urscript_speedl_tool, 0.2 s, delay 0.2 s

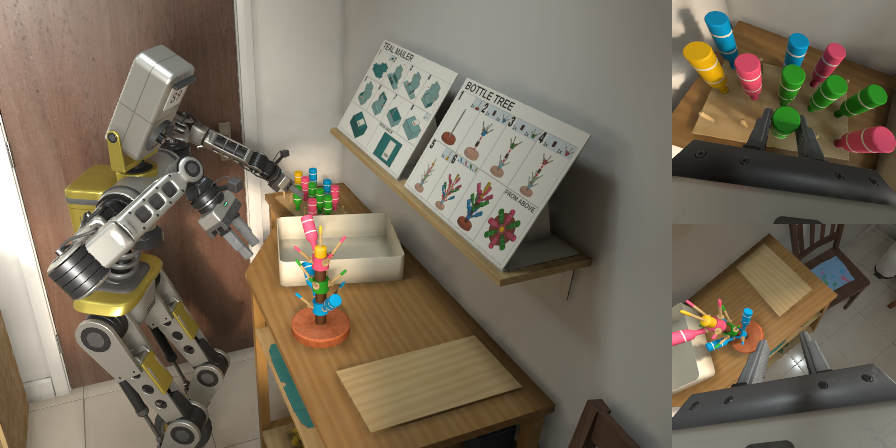R -179 673 1144, 60 79 -7, -13 0 -99, 43. L -130 961 2036, 63 69 36, 48 1 -88, 32. Base. Camera 1047, 1 47 88, 100 -1 0

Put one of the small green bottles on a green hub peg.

speedl(in_tool([0.000, 0.000, 0.000, 0.00, 0.00, 0.00]), a=5) # right
rq_move(154) # right
speedl(in_tool([0.065, 0.001, -0.063, 0.00, 0.00, 0.00]), a=5) # left
rq_move(194) # left
set_base([0.000, 0.000, 0.00])
